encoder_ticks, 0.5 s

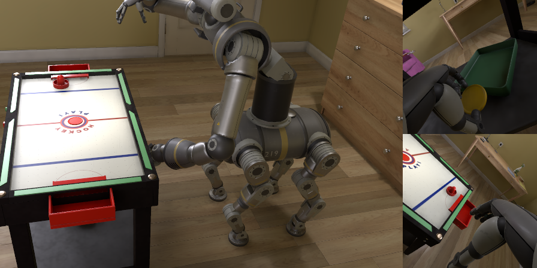R joints 124 58 -31 142 -101 115 -112, 596 -208 946, 0 0 -100, 100 0 0, 81, tips 13 -10 103, 18 89 104, 3 90 105, -11 90 102, -24 88 86. L joints 70 32 -70 84 -30 -43 105, 677 97 396, 24 -20 -95, -97 -11 -22, 28, tips 13 -12 91, 13 -67 91, 6 -38 54, -8 -35 48, -18 -34 44. Torso joints 13. Camera 853 1475 1533, -28 -79 -54, -96 28 8
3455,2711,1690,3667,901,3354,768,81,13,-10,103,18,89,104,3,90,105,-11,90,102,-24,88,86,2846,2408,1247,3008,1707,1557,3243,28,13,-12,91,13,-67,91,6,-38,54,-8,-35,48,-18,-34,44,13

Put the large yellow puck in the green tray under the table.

3457,2710,1691,3667,903,3355,769,81,13,-10,103,18,89,104,3,90,105,-11,90,102,-24,88,86,2914,2222,1304,2733,1659,1603,3356,13,13,-16,90,14,-61,90,6,-38,54,-8,-35,48,-18,-34,44,13
